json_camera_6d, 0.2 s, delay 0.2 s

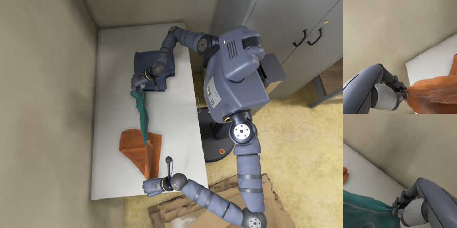R -207 -143 1165, -21 40 89, -96 6 -26, 0, tips 16 38 124, 22 52 126, 5 51 126, -13 47 122, -27 49 109. L -113 353 973, -22 33 92, 95 -13 28, 0, tips 23 -44 123, 23 -56 127, 6 -43 121, -12 -47 122, -28 -49 109. Base. Camera 2025, -2 -33 -94
{"right": {"position": [-0.207, -0.143, 1.165], "rotation": [0.158, 0.914, -0.374, -0.965, 0.063, -0.255], "gripper": 0.000, "thumb": [0.016, 0.038, 0.124], "index": [0.022, 0.052, 0.126], "middle": [0.005, 0.051, 0.126], "ring": [-0.013, 0.047, 0.122], "little": [-0.027, 0.049, 0.109]}, "left": {"position": [-0.113, 0.353, 0.973], "rotation": [-0.210, -0.936, 0.284, 0.953, -0.130, 0.275], "gripper": 0.000, "thumb": [0.023, -0.044, 0.123], "index": [0.023, -0.056, 0.127], "middle": [0.006, -0.043, 0.121], "ring": [-0.012, -0.047, 0.122], "little": [-0.028, -0.049, 0.109]}, "base": [0.000, 0.000, 0.000]}

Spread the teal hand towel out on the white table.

{"right": {"position": [-0.185, -0.125, 1.203], "rotation": [0.145, 0.914, -0.380, -0.967, 0.050, -0.248], "gripper": 0.000, "thumb": [0.021, 0.080, 0.099], "index": [0.017, 0.023, 0.111], "middle": [0.005, 0.036, 0.118], "ring": [-0.013, 0.047, 0.122], "little": [-0.027, 0.049, 0.109]}, "left": {"position": [-0.107, 0.362, 1.002], "rotation": [-0.195, -0.940, 0.280, 0.955, -0.118, 0.272], "gripper": 0.000, "thumb": [0.022, -0.080, 0.100], "index": [0.018, -0.024, 0.112], "middle": [0.005, -0.039, 0.119], "ring": [-0.012, -0.047, 0.122], "little": [-0.028, -0.050, 0.109]}, "base": [0.000, 0.000, 0.000]}
